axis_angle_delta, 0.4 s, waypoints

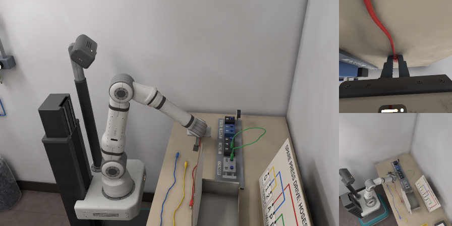R 466 202 17, 7 73 -68, -100 10 -1, 11. Base. Camera 437 -1088 965, -8 84 -54, 100 7 -5

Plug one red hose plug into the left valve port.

position: 0.9 1.1 5.0; rotation: -0.24 -0.96 -0.15 8.7; gripper: 0.0
base: -0.1 0.0 0.0
